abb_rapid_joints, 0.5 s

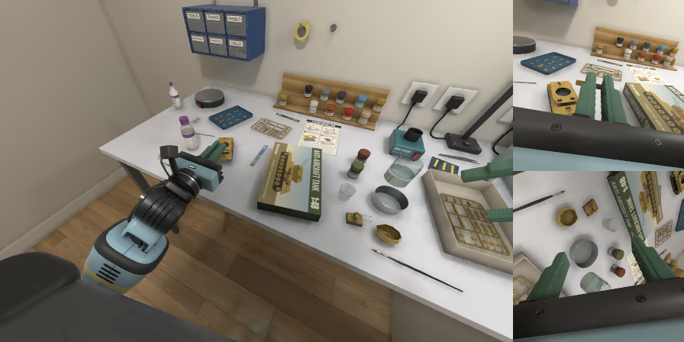R joints 119 74 -65 114 -66 74 -122, 489 -281 198, 22 57 -79, 23 76 61, 78. L joints 39 25 -15 134 -10 -45 -151, 564 220 127, 99 -13 1, -13 -99 -6, 8. Torso joints 278. Base. Head 16 46. Camera 230 22 429, 66 19 -72, 27 -96 0
T_ROB_R: MoveAbsJ [119.0,74.3,-65.1,113.9,-65.9,74.5,-121.6], vmax, fine, tool0;
T_ROB_R: g_MoveTo 78.4;
T_ROB_L: MoveAbsJ [39.2,25.1,-15.1,134.0,-9.7,-44.6,-151.2], vmax, fine, tool0;
T_ROB_L: g_MoveTo 8.3;
Set_torso [277.9];
Set_base [0.0,0.0,0.0];
Set_head [15.9,46.3];

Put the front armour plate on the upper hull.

T_ROB_L: MoveAbsJ [48.1,8.8,-20.2,126.1,-29.5,-73.2,-147.2], vmax, fine, tool0;
T_ROB_L: g_MoveTo 7.9;
Set_base [0.2,0.2,0.0];
